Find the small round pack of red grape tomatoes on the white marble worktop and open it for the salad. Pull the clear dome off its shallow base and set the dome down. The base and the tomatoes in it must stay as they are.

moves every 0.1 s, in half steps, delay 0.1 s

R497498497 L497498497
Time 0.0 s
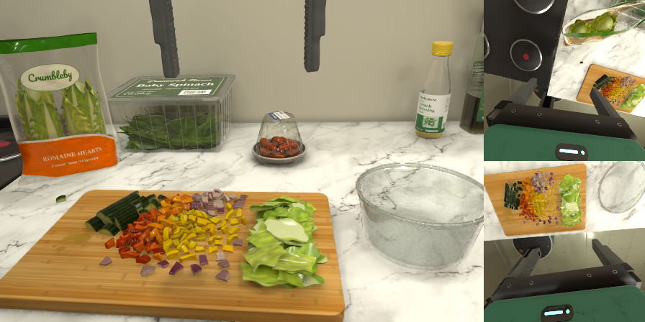C524 R496519337500600499600500496110e505426252 L393511397500600500600500496110e303458373

R501504511503500500500
R506512532506502500500
R510524558508502500500
R515534581513502498500
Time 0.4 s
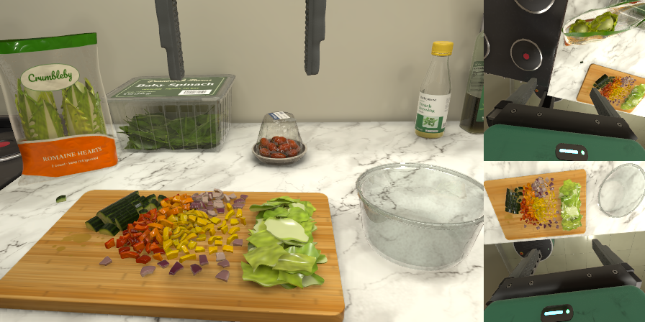C524 R497521343500600503600500495110e508430257 L393511397500600500600500496110e303458373

R517542594515504498500e539558570
R518542600517504499500e536564573
R518542602517504499500e535570572
R519542601518504498500e529572572
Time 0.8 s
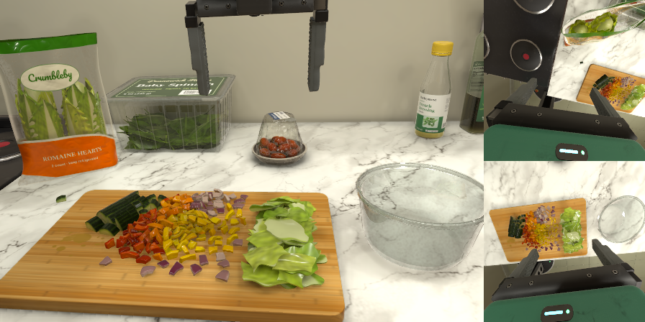C524 R501531365500599513600501493110e516442271 L393511397499600500600501496110e303458373

R519542598517504496500e523572570
R519538593515502498500e507538576
R520538591515502498500e491506584
R517538597518504498500e482494594
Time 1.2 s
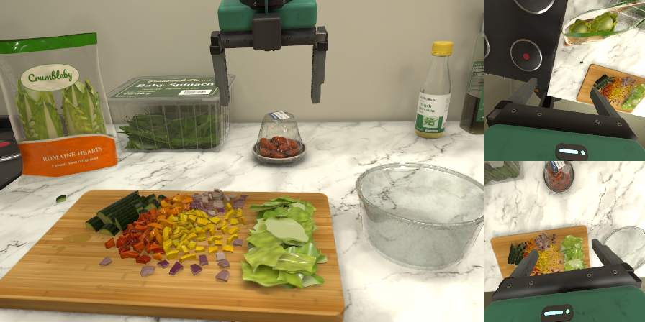C524 R506540385502597523600500491110e517450287 L393511397499600500600501496110e303458373

R518542600518504498500e477500600
R519546601518502498500
R517548597517502496500
R516548590517502496500
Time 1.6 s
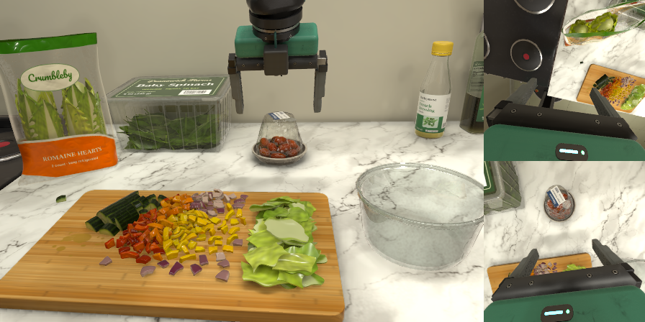C524 R510550406504594534599500488110e513452306 L393511397499600500600501496110e303458373

R511542577515502498500
R506532556
R502520534504500498500
R498510517
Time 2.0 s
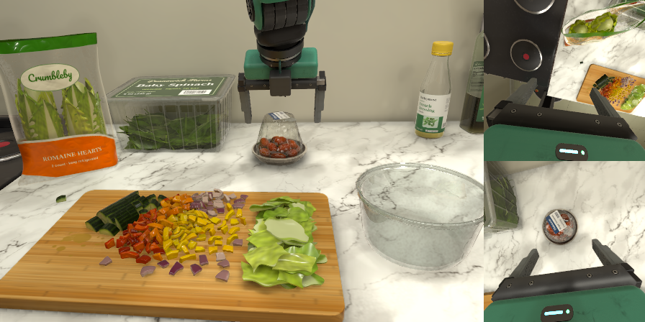C524 R512559419505592540599500487110e509457318 L393511397499600500600501496110e303458373

R497502506
hold
hold
hold
hold
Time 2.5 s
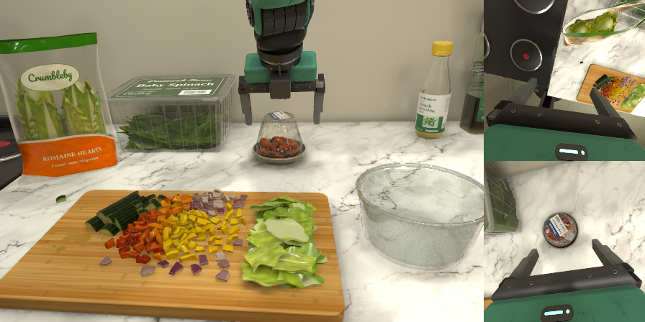C524 R512559420505591540599500487110e508457319 L393511397499600500600501496110e303458373

hold
R496496496
R494494495
hold
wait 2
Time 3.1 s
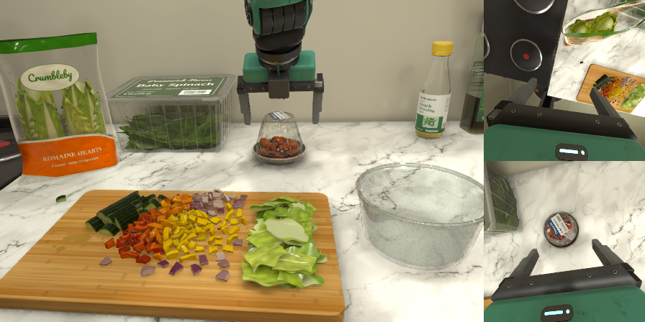C524 R511559420505591540599500487110e508457319 L393511397500600500600500496110e303458373

R496508513500500500486
R496520526
R494524527e479520541
R497518519e479510535
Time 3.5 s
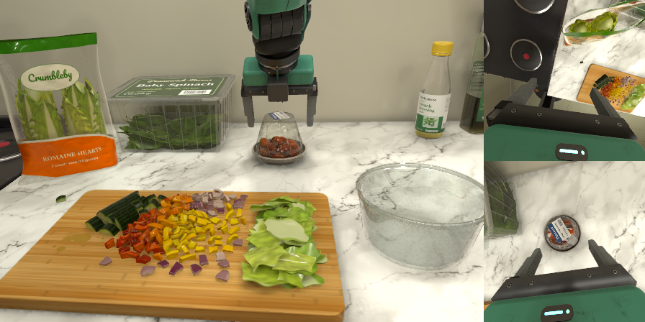C524 R511563424505592540599500487096e506460324 L393511397499600500600501496110e303458373

R495514512e472498540
R495514509e465492544
R493514510500500500500e456490555
R491518510499500501500e441486565
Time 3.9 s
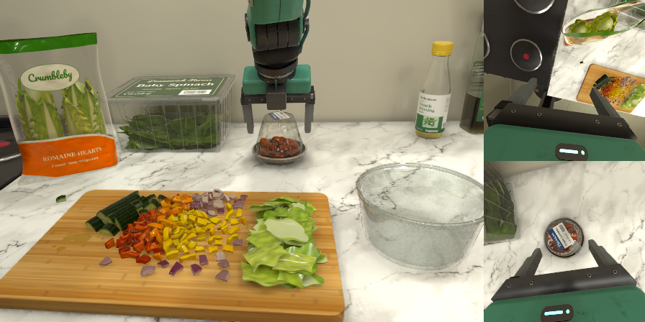C524 R511567427505592540599501487096e499457332 L393511397499600500600501496110e303458373

R496514513500500500500e427482572
R502504510503500497500e436486558
Re466496531
R500496497
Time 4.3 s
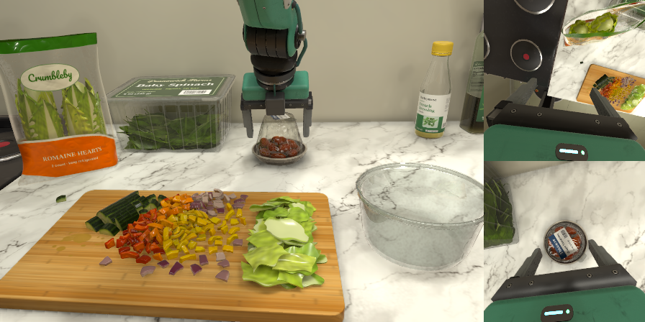C524 R510569429505591541599500487096e488453343 L393511397500600500600500496110e303458373

hold
hold
hold
hold
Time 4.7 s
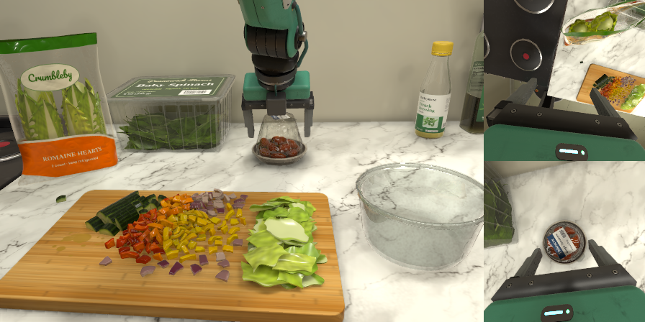C524 R511569429505591541599500487096e487453343 L393511397499600500600501496110e303458373

hold
hold
R498496496
Re497510503 Le506508500
Re496512502 L497496497e506510500
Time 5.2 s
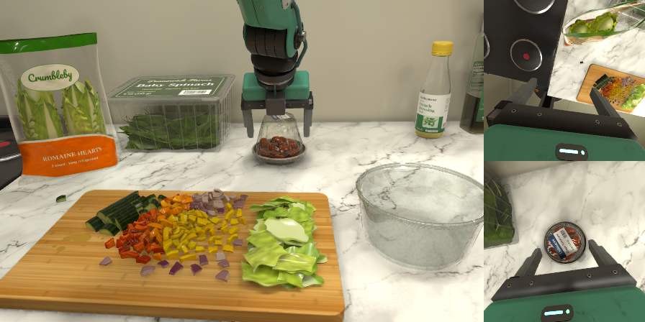C524 R511569429505591541599500487096e487453343 L393511397499600500600501496110e303458373

R496494499e497512500 Le506514497
Re496514499 Le506514497
Re497516497 Le508516497
Re497518497 Le508518497
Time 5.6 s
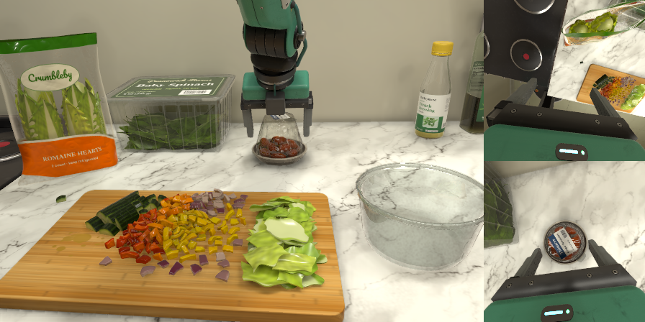C524 R511569429505591541599500487096e487454342 L393511397500600500600500496110e303460372

Re496518496 Le508520497
Re496520496 Le508522494
Re494522495 Le508524494
Re495522493 Le510526495
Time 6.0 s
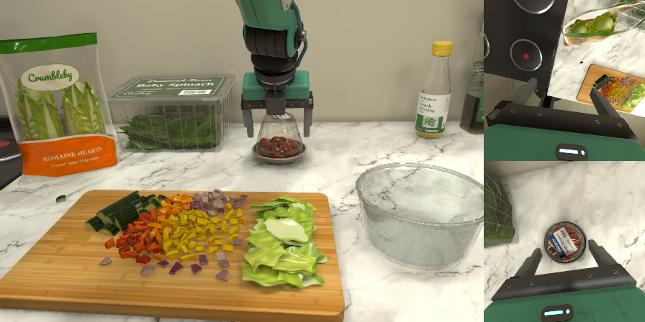C524 R511569429505591541599500487096e486456340 L393511397499600500600501496110e304464371

Re495522493 Le511526494
Re495524493 Le511524494
Re495524493 Le511526494
Re495524493 Le511524494
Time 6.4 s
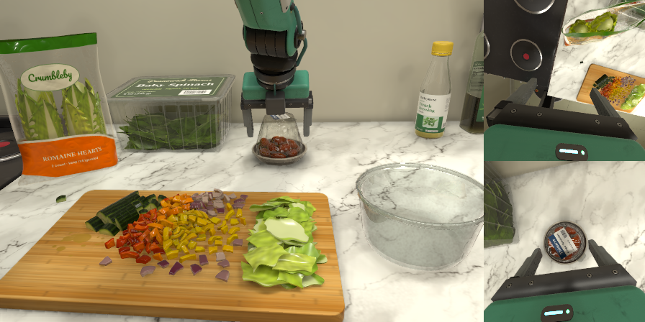C524 R511569429505591541599500487096e485460337 L393511397500600500600500496110e305469370

Re494524495 Le511524494
Re494526495 Le511524494
Re495526493 Le512524492
Re495528493 Le512526492
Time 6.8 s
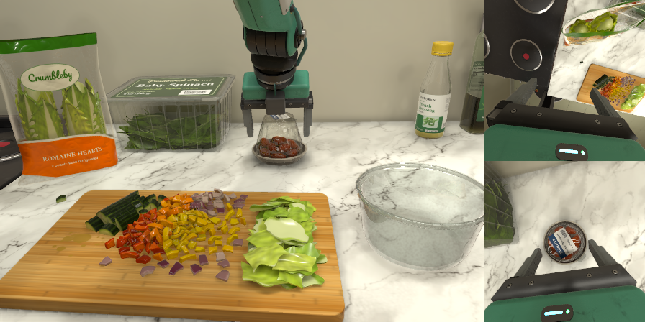C524 R511569429505591541599500487096e484463334 L393511397500600500600500496110e306473368

Re494528495 Le514526491
Re494528495 Le514526491
R499498499e494528495 Le514526491
Re496526496 L498500496e512524492
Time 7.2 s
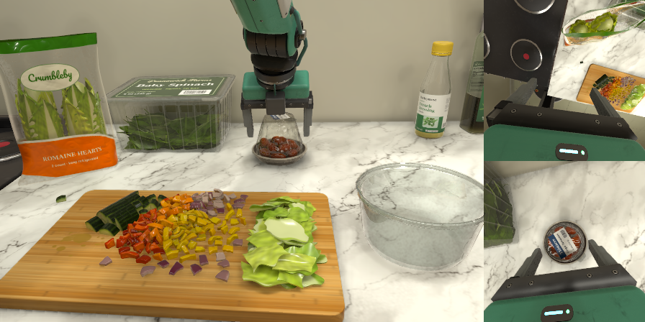C524 R511569429505591541599500487096e483468332 L393511397500600500600500496110e308478366

R497498497e496522499 Le511518494
Re497518500 L497500497e510514495
Le508512497
hold
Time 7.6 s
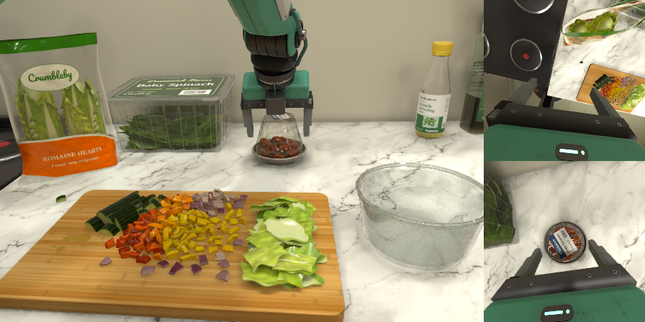C524 R511569429505591541599500487096e482470330 L393511397500600500600500496110e309481365

hold
hold
hold
R499520501500502500500e509526511
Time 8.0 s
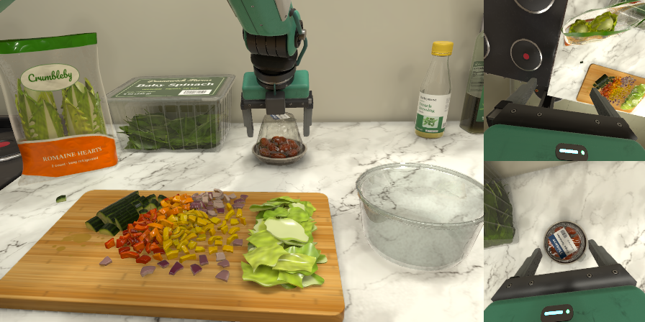C524 R511569429505591541599500487096e482470330 L393511397499600500600501496110e309481365

R500538506e518540516
R502540504e519538515
R499526501e515528511
R497516497e510522507
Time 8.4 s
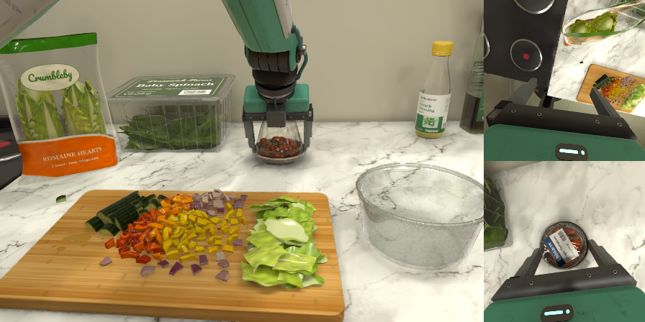C524 R511577431505591540599500486096e486476332 L393511397499600500600501496110e309481365

R497508497e509518505
R497508497499500499500e505516507
R497508497e500512508
hold
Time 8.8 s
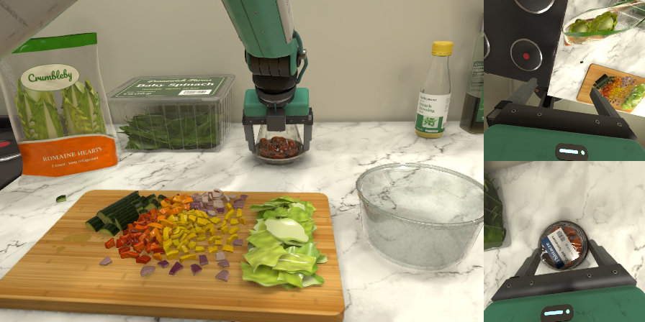C524 R511577431506591541599500486096e487477331 L393511397500600500600500496110e309481365

hold
R497504497499500499496
R497502497499500499486
Re504510504
hold
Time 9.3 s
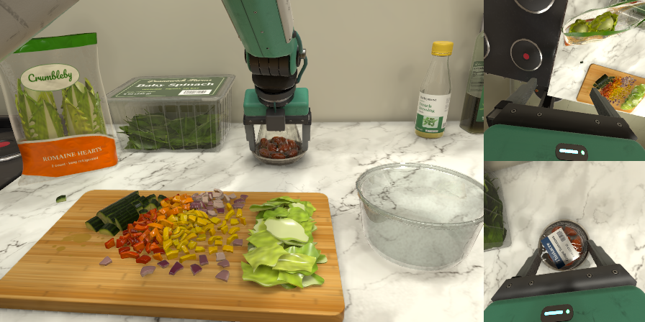C524 R511577431505591540599500486091e487477331 L393511397500600500600500496110e309481365

hold
hold
R499514499
R499526499
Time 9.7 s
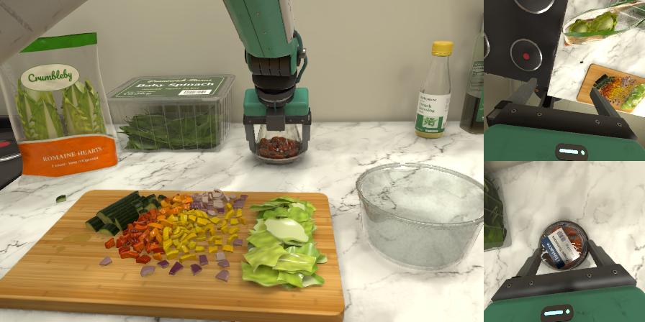C524 R511577431505591541599500486091e488478331 L393511397500600500600500496110e309481365

R500528497504500498500e512522505
R500530497510500498500e518520495
R500530497514500496500e519516488
R500528497520500496500e519512485
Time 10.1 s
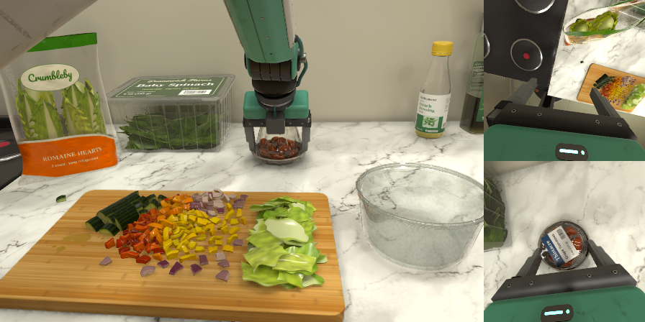C524 R511577431506588548599500486091e491479328 L393511396500600500600500496110e310481365

R500528497524500495500e519510485
R500526494521500495500e512506489
R498510496511500497500e508504491
R498492496500500500500
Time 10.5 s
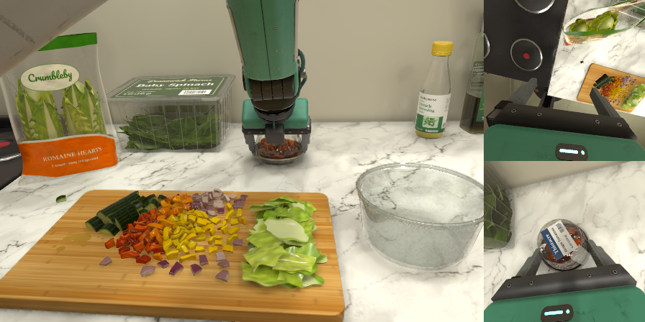C524 R511576431509578562599500486091e495478323 L393511397500600500600500496110e310481365

R498468496492500500500
R498444496489500501500
R496430496492500500500
R496440496494500500500e512498484
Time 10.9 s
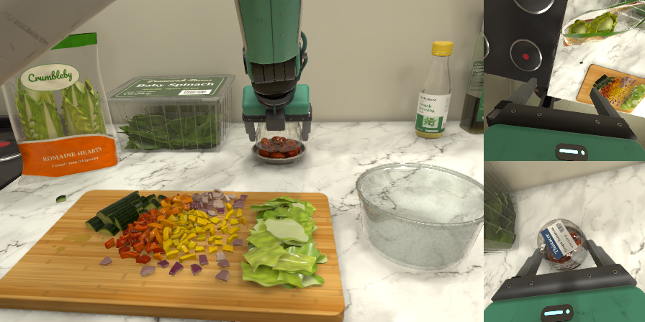C524 R511568431508582557599500486091e496476319 L393511397499600500600501496110e309481365

R499464499e512508492
hold
hold
hold
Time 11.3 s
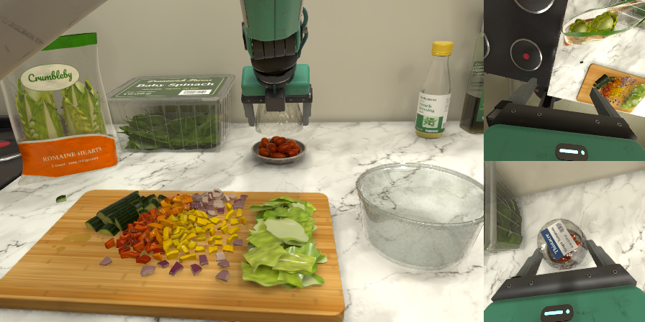C524 R511564431508583556599500486091e497476317 L393511397499600500600501496110e309481365

R517494496
R544492496
R572494498
R588492499500502500500
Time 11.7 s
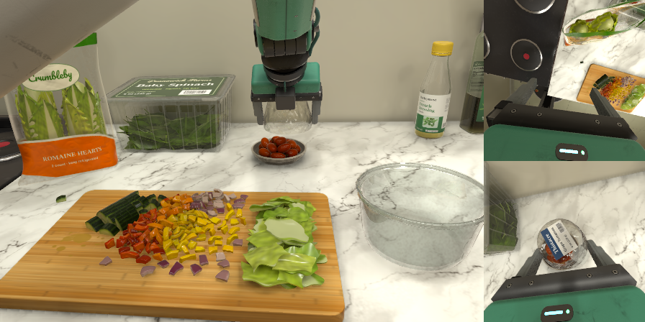C524 R520563431508583556599500487091e502481315 L393511397500600500600500496110e309481365

R599492498
R599496498e520556510
R586524497e515560522
R568552497e511562526
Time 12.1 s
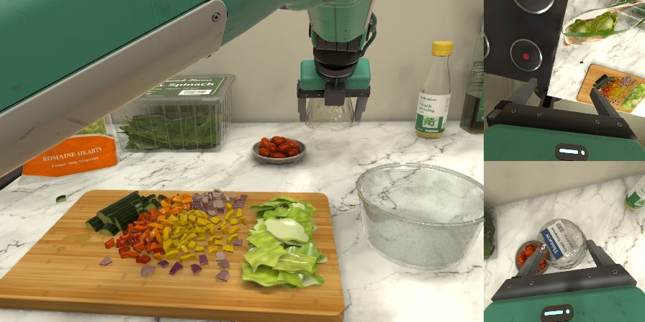C524 R540564431507583555599500486091e507492315 L393511397500600500600500496110e309481365

R540568498
R515566498
R500548497
R496528496
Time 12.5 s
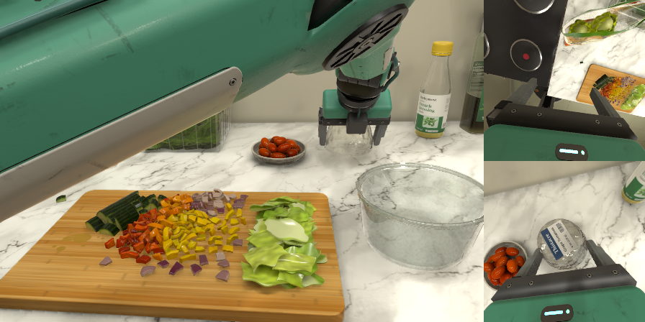C524 R546578431508583556599500486091e508501318 L393511397499600500600501496110e309481365

R496510496
hold
hold
hold
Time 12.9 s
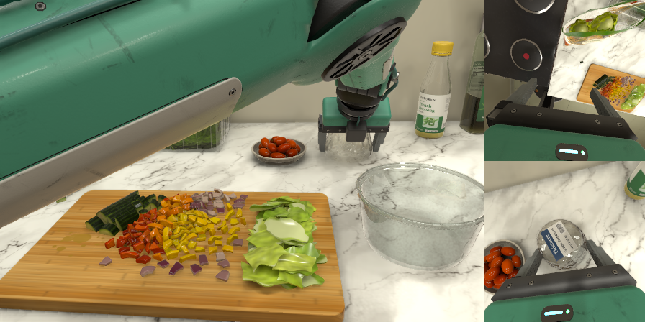C524 R546579431507582556599501486091e509502318 L393511397500600500600500496110e309481365

R497504497497500497519
hold
hold
hold
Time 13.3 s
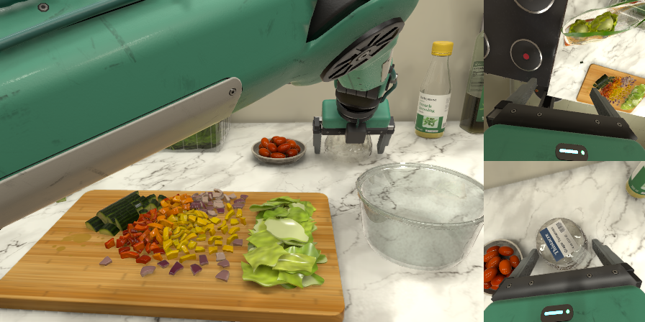C524 R546580432508583555599500486110e508502319 L393511397499600500600501496110e309481365

R497490494
R497478489
R495460482
R493440475
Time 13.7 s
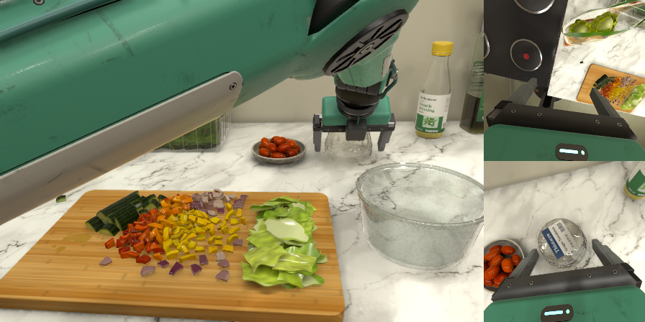C524 R545576430508583555599500486110e509499316 L393511397499600500600501496110e309481365

R493424469
R493416464
R493414464e502462462
R493426469e500468470
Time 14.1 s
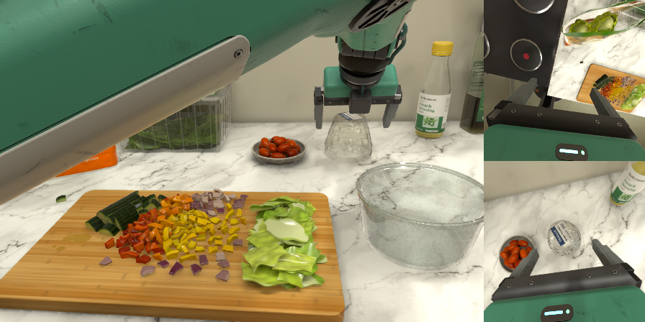C524 R545560423509583555599499486110e510491306 L393511397500600500600500496110e309481365

R493442475e499478477
R495468485e500492492
Re499500501
hold
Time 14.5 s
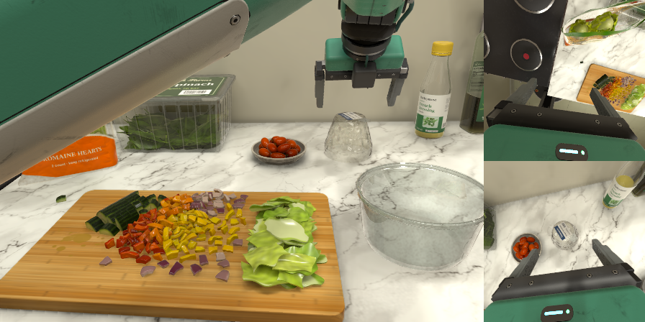C524 R544552420509583555599499486110e510487302 L393511397499600500600501496110e309481365

hold
R497496497501500501500
hold
hold
